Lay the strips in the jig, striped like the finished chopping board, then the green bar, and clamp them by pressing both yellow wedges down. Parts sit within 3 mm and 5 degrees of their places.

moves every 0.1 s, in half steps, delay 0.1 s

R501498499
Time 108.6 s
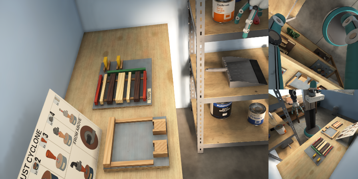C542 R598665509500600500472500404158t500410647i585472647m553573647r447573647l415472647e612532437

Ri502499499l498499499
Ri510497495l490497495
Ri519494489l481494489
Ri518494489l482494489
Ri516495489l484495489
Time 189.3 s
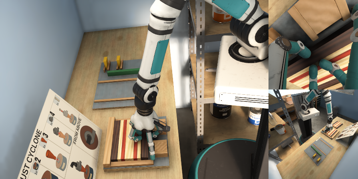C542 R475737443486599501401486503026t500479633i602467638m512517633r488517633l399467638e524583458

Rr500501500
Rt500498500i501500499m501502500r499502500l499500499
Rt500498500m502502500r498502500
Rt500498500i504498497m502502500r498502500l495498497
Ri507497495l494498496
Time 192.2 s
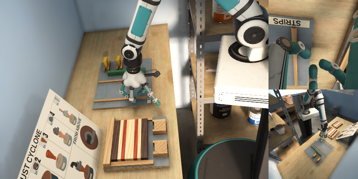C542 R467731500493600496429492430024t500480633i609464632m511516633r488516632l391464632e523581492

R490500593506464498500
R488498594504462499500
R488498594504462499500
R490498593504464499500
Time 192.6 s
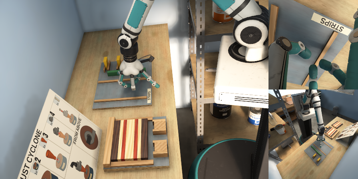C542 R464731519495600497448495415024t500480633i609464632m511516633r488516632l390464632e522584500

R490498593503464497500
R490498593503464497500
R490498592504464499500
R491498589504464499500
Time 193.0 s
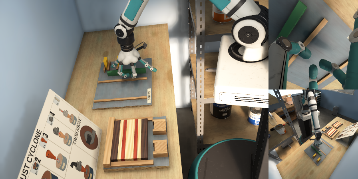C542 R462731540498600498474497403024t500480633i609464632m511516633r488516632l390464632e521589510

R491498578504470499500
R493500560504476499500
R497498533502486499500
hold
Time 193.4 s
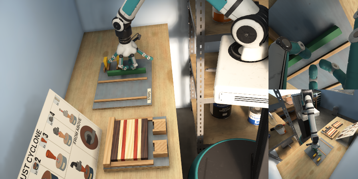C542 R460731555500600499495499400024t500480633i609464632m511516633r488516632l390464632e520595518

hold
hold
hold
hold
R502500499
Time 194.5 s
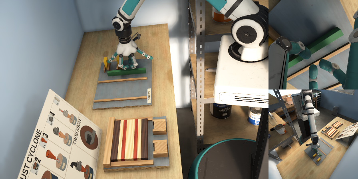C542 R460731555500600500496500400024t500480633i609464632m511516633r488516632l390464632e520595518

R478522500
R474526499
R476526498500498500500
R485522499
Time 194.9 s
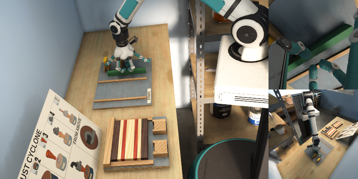C542 R454737555500600500496500400024t500480633i609464632m511516633r488516632l390464632e515601519

R494518500
hold
R502500499
R502498499t500502500m499498500r501499500l497499497
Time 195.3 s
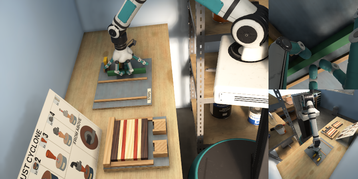C542 R453740555500600500497500400024t500480633i609464632m511516633r488516632l390464632e514604519

Rt500505500m497496500r503496500
hold
Rt500505500m497496500r503496500
Rt500501500m497496500r501500500
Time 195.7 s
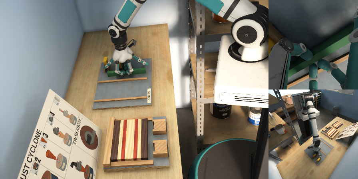C542 R453740555500600500497500400016t500484633i609464632m509513633r491513633l390464632e514604519

Rt500501499i503499497m499498499r501499499l498499498
Rt500502498i501500499m500498498r501498498l500500499
Ri499500500l501500501
Rr500499499l502501501
Ri500500499l501500500
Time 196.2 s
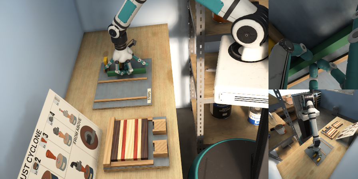C542 R453740555500600500497500400015t500484633i606466635m509513633r491513633l392465634e514604519

hold
Ri503499498l504501503
hold
R502494499
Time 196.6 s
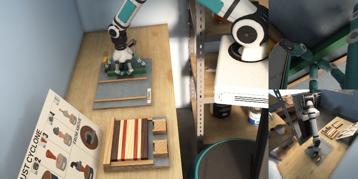C542 R453740555500600500497500400015t500484633i605466636m509513633r491513632l394465635e514604519

R502470499m500498498
R503444497m499497498r500498499l503501502
R506430483500506500500i499500500
R511434466500512500500
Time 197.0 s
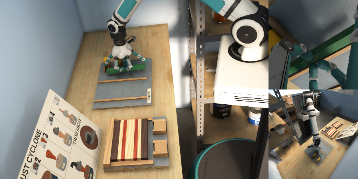C542 R453732554500600500496500400015t500484633i607465634m509513633r491513632l397466637e516599518

R516456447503522501500i498501501
R521478430503532501500i496502503r500499500
R520490418501536502500
R523496412501538502500
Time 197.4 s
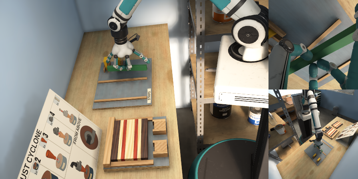C542 R457724541499600502476501403015t500484633i604466636m509513633r491513632l398467638e521589510

R525498412501538502500
R525498412501536502500
R525498412501536502500
R525498412501538502500
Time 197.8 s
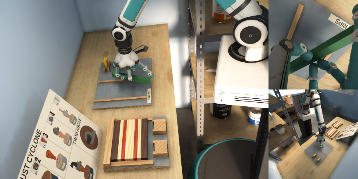C542 R462724521498600503450502413015t500484633i602467638m509512633r491513633l398467638e524582500

R525498412501538502500
R525498412501538502500
R525498412501538502500
R525498412501538502500
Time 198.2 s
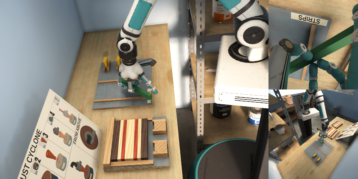C542 R467724501497600506427502432015t500484633i602467638m509512633r491513633l398467638e526578490

R525498414501538502500
R525498414501538502500
R525498414501538502500
R525498412500536500500
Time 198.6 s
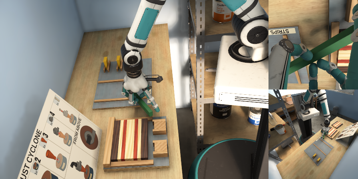C542 R472724482498600508410501456015t500484633i602467638m509512633r491513633l398467638e528576480

R525498412500536500500
R525498414501538502500
R523498414501538502500
R522500417501536502500
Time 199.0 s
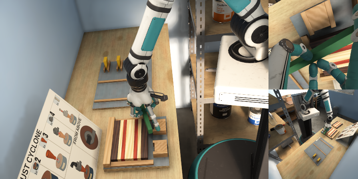C542 R477724462499599510402501483015t500484633i602467638m509512633r491513633l398467638e530575470

R520510433501530502500
R515518454499520503500
R507514478498510501500
hold
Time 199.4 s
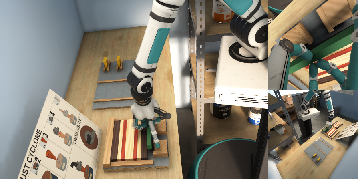C542 R480726448500599511400500502015t500484633i602467638m509512633r491513633l398467638e530577461

R503498503
hold
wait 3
R501498504
Rt500503498m500497499
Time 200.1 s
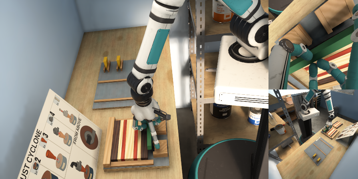C542 R480727448500599510400500503015t500484633i602467638m509512633r491513633l398467638e530577461

hold
hold
R503504484499500503500
R503510469500500504500
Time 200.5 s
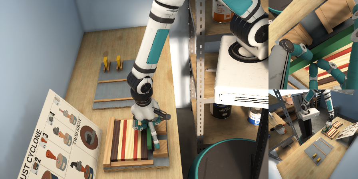C542 R480727448500599510400500503015t500485633i602467638m509512633r491513633l398467638e530578460

R502522471
R502532482499500503500
R501528491
R500516496494500502500
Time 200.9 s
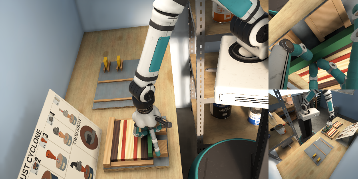C542 R480733443498599510400498503015t500485633i602467638m509512633r491513633l398467638e526581456

R502510499490500502500
R501510502487500500500
R497508503489498500500
R496506506492500501500t500502499
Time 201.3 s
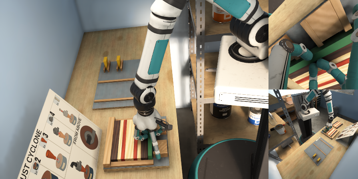C542 R480736442498600503400498503015t500485633i602467638m509513633r491513633l398467638e524583458

R500504504t500501500m500499500r500499500
R501500502498500501500t500500499m500501500r500501500
R501498502t500499499r499501500
Rm501502500r499502500
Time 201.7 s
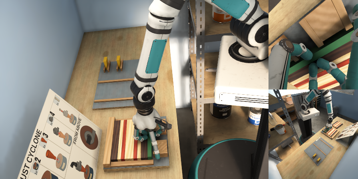C542 R479737442497600500400497503015t500484633i602467638m509512633r491512633l398467638e524583459

Rt500499500m501502500
Rt500498500m502503500r498503500
hold
hold
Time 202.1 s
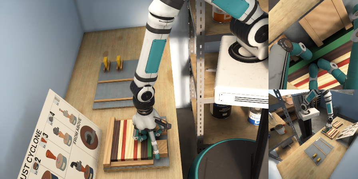C542 R479737443497600500400497503019t500482633i602467638m510514633r490514633l398467638e524583459

Ri503499498l497499498
Ri507498495l493498495
R501498502i508497494l492497494
R498498501i507497494r500499500l493498494
Rm500500499l495499496
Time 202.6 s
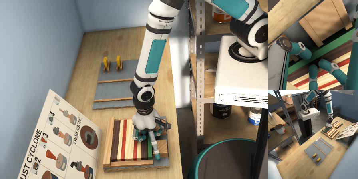C542 R479737443497600500400497503023t500481633i609465633m511516633r488516633l391464633e524583459

R503498501i502499498
R505498502i503499497
hold
Ri502500498
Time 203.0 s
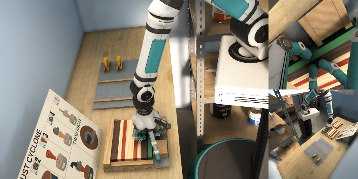C542 R479737443497600500400497503022t500481633i611464631m511516632r488515633l387464630e524583459

hold
R503494501i502499498
R501470504i503499497l500500499
R498444511t500499500m501501500r499501500
R492436535
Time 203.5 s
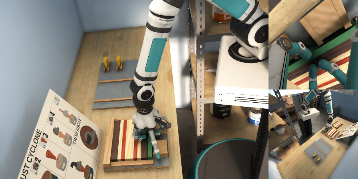C542 R479732443497600500400497503022t500481633i612464630m511516632r488515633l389464631e528579461

R487442563t500499500l496499496
R480464584r500501500l496498496
R477486598499500498500
R473496604
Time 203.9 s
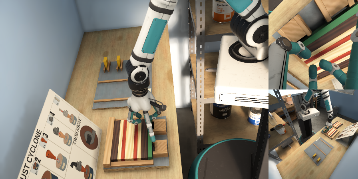C542 R475723458498600500400498503025t500480633i612464630m512517632r488516633l390464631e531575471

R473498604l497499497
R475498603
R475498603
R475498603
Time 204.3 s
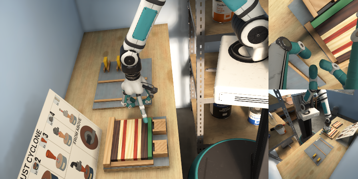C542 R469722481498600499400498503025t500480633i612464630m512517632r488516633l389464630e528576482

R475500603502500499500
R475498603
R475498603
R475498603
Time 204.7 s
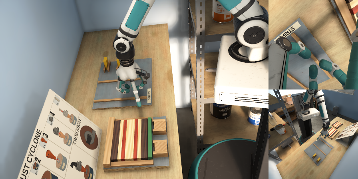C542 R463722501499600499400499502025t500480633i612464630m512517632r488516633l388464630e525579491

R475500603
R475498603502502499500
R475498603
R474498602
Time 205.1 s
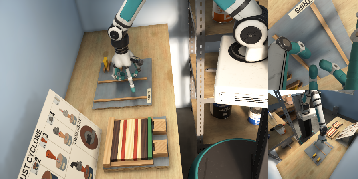C542 R457722527499600500400499503025t500480633i612464630m512517632r488516633l388464630e522586504

R474498602
R475498603
R475498603
R474498602
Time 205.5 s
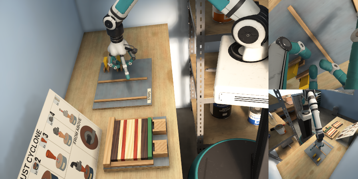C542 R451722547499600500400499503025t500480633i612464630m512517632r488516633l388464630e519592512

R475498599502500499500
R480500582
R486500561
R495498532
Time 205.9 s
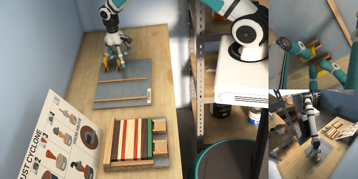C542 R445723569500600500400500503025t500480633i612464630m512517632r488516633l388464630e517603522

hold
hold
R501498497500500500500
hold
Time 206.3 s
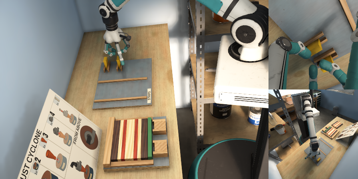C542 R445723573500600500400500503025t500480633i612464630m512517632r488516633l388464630e516605524

hold
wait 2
R501496497
hold
R501498497
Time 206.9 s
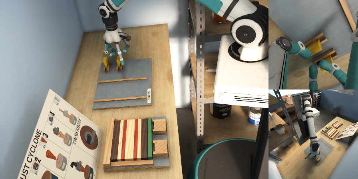C542 R445722573500600500400500503025t500480633i612464630m512517632r488516633l388464630e516605524

hold
hold
hold
R499516503
R495534504500498500500
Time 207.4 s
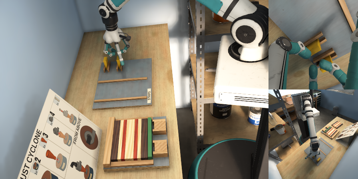C542 R444723573500600500400500503025t500480633i612464630m512517632r488516633l388464630e516606524

R495536504
R499528503
R502524499
R502520499
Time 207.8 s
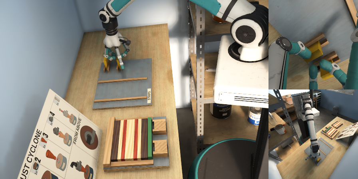C542 R443731573500600500400500502025t500480633i612464630m512517632r488516633l388464630e514612526

R500510500
R502502499
hold
Rt500502500i501499499m499499500r501499500l499500499
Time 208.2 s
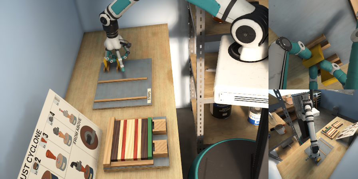C542 R443733573500600500400500502025t500480633i612464630m512517632r488516633l388464630e513613526

Rt500505500m497496500r503496500
hold
Rt500505500i501500499m497496500r503496500
Rt500500499m497496500r503496500
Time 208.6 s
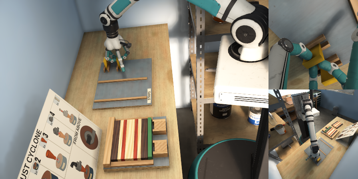C542 R443733573500600500400500502017t500484633i612463630m510514633r490514633l389464631e513612526

Rt500502498m500499498r501498498
Rt500503497i498501502m500498497l501500501
Ri496501503m500499498l503501503
Rt500504498i495502504m499498499r501498498l504501503
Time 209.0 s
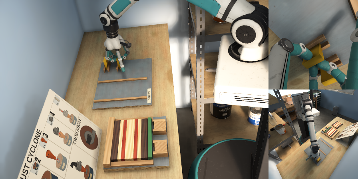C542 R443733573500600500400500502016t500484632i611464631m509513632r491513633l390464632e513612526

Ri496501503r501497499l504501503
hold
R502494499t500503499i502500499l505502504
R502470499
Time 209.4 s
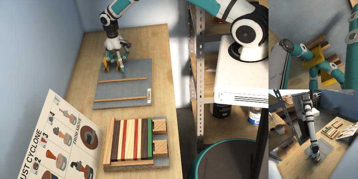C542 R443733573500600500400500502015t500485632i602467638m509513632r491513633l394465635e513612526

R502448495
R510444469
R519456437503500501500
R524474416
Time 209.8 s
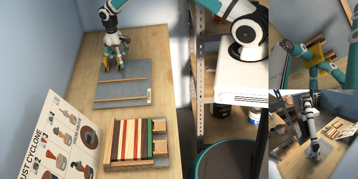C542 R444725570500600500400500502015t500485633i604467637m509513632r491513633l398467639e515605523

R528492404503500501500
R529500401503500501500
R529498401503500501500t500503498i499500500m500497499r500497498
R530498403503500501500
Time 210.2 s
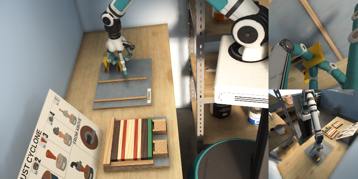C542 R450722550499600503400498502015t500485633i605466637m509513632r491513633l399467639e519592513

R530498403
R529498401503500501500i496501503
R529498401i494502504
R530498403501500502500
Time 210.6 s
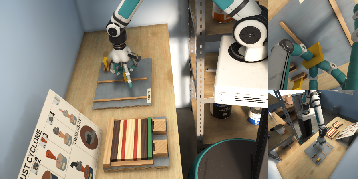C542 R456722528497600506400497502015t500485633i603467637m509513633r491513633l399467639e522584501

R528498404503500501500i497501501
R528498404
R530498403501498502500
R530498403503498501500
